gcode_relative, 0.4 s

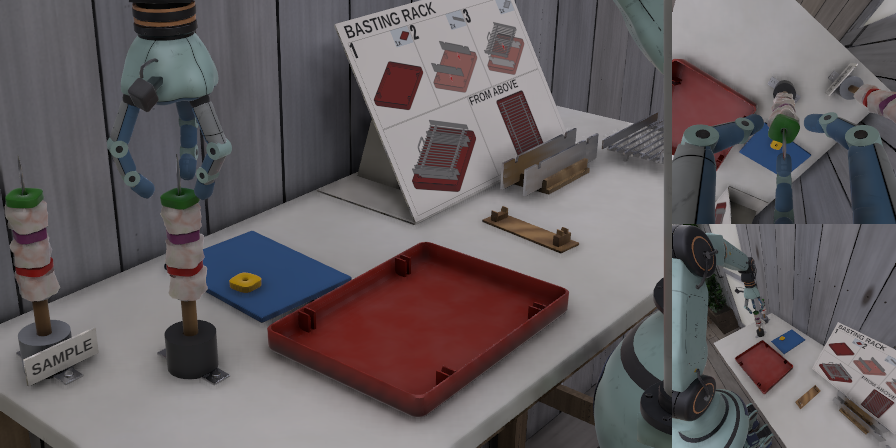R 420 321 223, -1 0 -100, 100 9 -1, 50, tips 0 -33 146, 28 16 146, -29 17 147. Base. Camera -360 940 618, 61 -67 -41, -74 -67 -1

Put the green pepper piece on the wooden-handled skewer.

G91 G1 X-46.9 Y-4.6 Z47.9 A0.0 B0.0 C0.0 S70.1
M100 (thumb) 0.0 -5.0 0.0
M100 (index) 4.0 2.0 0.0
M100 (middle) -4.0 2.0 0.0
